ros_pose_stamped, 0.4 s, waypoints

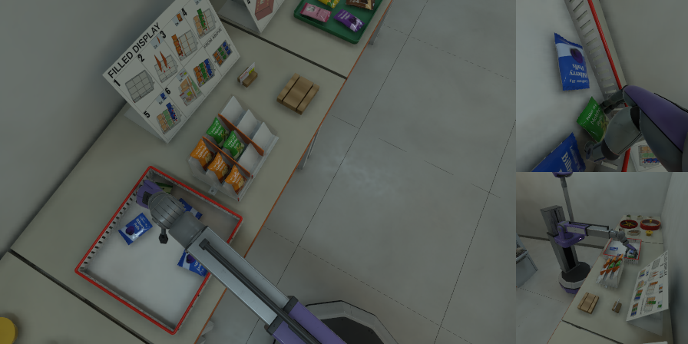R 870 161 23, 21 -36 -91, 80 60 -5, 64, tips 15 8 122, 23 87 123, 6 87 123, -9 31 78, -19 32 70. Base. Camera 446 114 1097, 27 -21 -94, -60 -80 1
pose: {position: {x: 0.8702, y: 0.1613, z: 0.0227}, orientation: {x: 0.434, y: 0.876, z: -0.116, w: 0.178}}
gripper: {position: 0.0639}
thumb: {thumb_x: 0.0151, thumb_y: 0.0081, thumb_z: 0.1219}
index: {index_x: 0.0233, index_y: 0.0873, index_z: 0.1229}
middle: {middle_x: 0.0065, middle_y: 0.0867, middle_z: 0.1231}
ring: {ring_x: -0.0085, ring_y: 0.0313, ring_z: 0.0779}
little: {little_x: -0.0185, little_y: 0.0320, little_z: 0.0703}
base: {forward: 0.0000, left: 0.0000, turn_left: 0.000}

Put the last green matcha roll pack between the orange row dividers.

pose: {position: {x: 0.8707, y: 0.1606, z: 0.0234}, orientation: {x: 0.434, y: 0.876, z: -0.116, w: 0.177}}
gripper: {position: 0.0291}
thumb: {thumb_x: 0.0183, thumb_y: 0.0305, thumb_z: 0.1214}
index: {index_x: 0.0217, index_y: 0.0741, index_z: 0.1238}
middle: {middle_x: 0.0038, middle_y: 0.0727, middle_z: 0.1239}
ring: {ring_x: -0.0085, ring_y: 0.0313, ring_z: 0.0768}
little: {little_x: -0.0175, little_y: 0.0323, little_z: 0.0696}
base: {forward: -0.0004, left: 0.0005, turn_left: 0.000}
